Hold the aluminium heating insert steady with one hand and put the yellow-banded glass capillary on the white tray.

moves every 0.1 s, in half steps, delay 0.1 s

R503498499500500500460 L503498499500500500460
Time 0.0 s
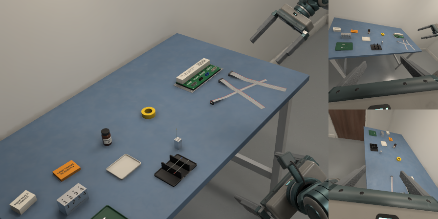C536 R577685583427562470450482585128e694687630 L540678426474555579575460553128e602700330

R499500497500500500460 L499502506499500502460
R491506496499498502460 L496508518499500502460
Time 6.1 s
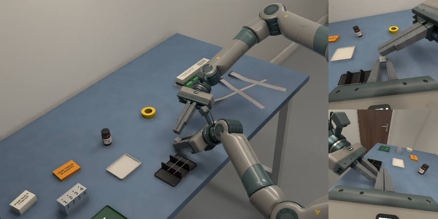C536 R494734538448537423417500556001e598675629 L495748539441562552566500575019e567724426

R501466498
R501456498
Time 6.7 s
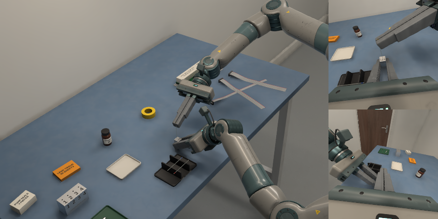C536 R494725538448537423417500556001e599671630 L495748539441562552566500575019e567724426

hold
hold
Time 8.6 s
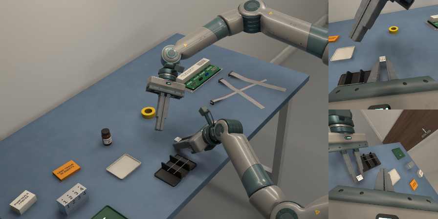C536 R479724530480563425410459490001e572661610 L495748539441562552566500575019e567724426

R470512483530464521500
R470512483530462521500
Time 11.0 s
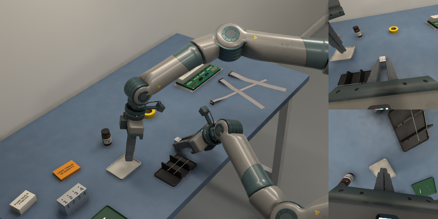C536 R452744518478597491518495402001e543658558 L495748539441562552566500575019e567724427

hold
R501500498503496504500
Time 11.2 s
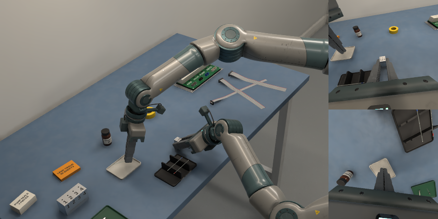C536 R451745518475597494522499402001e543659558 L495748539441562552566500575019e567724427

hold
hold
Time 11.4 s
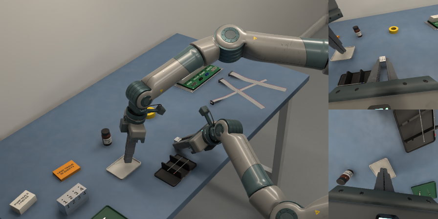C536 R451745518475597494523500403001e543660558 L495748539441562552566500575019e567724427

hold
R503504499
R503512499
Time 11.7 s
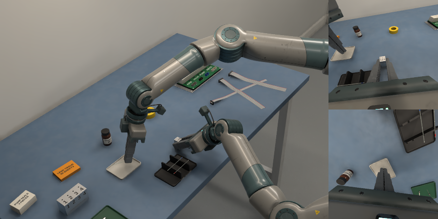C536 R451745518475597494523500403001e543660558 L495748539441562552566500575019e567724427

R504518502
R504518502
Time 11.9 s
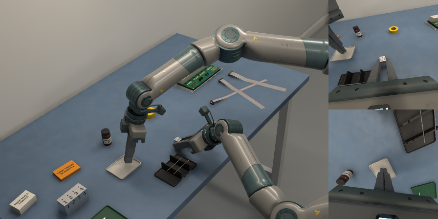C536 R451746518475597494523500403001e543660558 L495748539441562552566500575019e567724427

R504514502
R503510499
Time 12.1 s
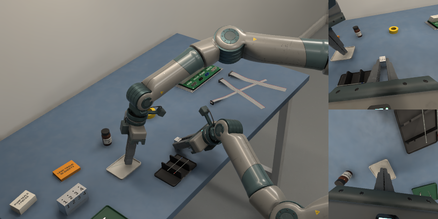C536 R451748518475597494523500403001e543661558 L495748539441562552566500575019e567724427

R503504499
hold
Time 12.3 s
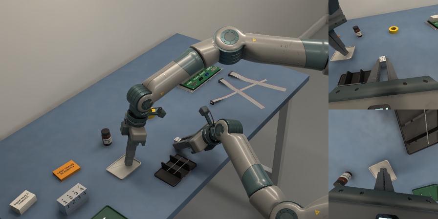C536 R451749518475597494523500403001e543662558 L495748539441562552566500575019e567724427

hold
hold
R503496499500500500513
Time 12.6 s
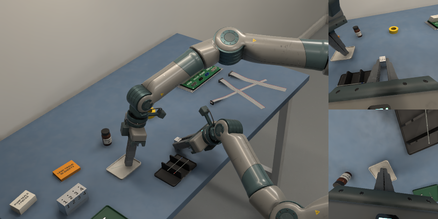C536 R451749518475597494523500403001e543662558 L495748539441562552566500575019e567724427

hold
hold
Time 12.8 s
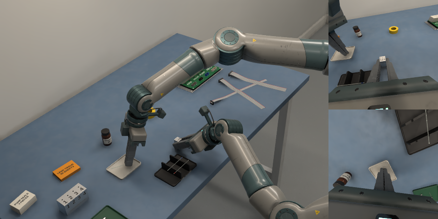C536 R451749518475597494523500403014e543662558 L495748539441562552566500575019e567724427

R504498497
R504494497 L503498499500500500524
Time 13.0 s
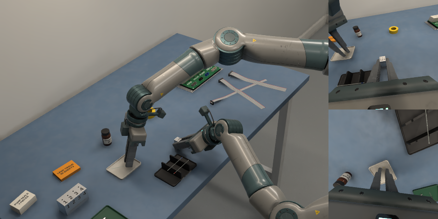C536 R451749518475597494523500403014e543662558 L495748539441562552566500575019e567724427

R504490497
R504476500501500503500
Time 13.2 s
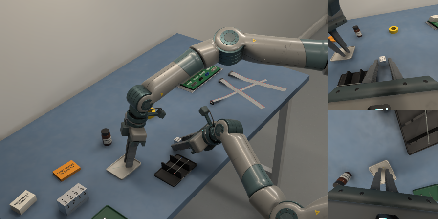C536 R451749518475597494523500403014e543662558 L495748539441562552566500575044e567724427

R508458502502500505500
R517434506503500508500 L505492494
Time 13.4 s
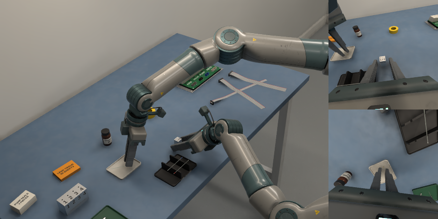C536 R451748518474596494523500403014e543661559 L495748539441562552566500575043e567724427

R530414512503502513500 L512486490
R539406517504502515500 L521470479
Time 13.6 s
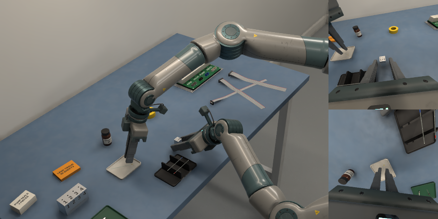C536 R452743518472596495523501403014e544658561 L495748539441562552566500575043e567724427

R542412519504502515500 L535450470
R538428514503502513500 L546428461
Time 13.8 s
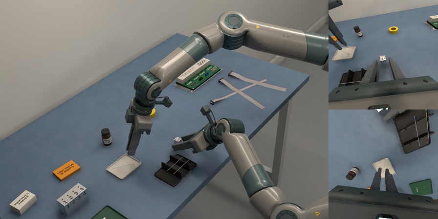C536 R455735520468595496522503403014e547652566 L497746537441562552566500575043e567724425

R526446511 L552412454
R517466506 L549410455
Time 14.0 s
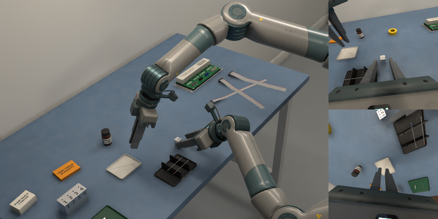C536 R458730521464593497522505403014e550646570 L500740534441561552566500575043e566723422

L544416461
L536434469
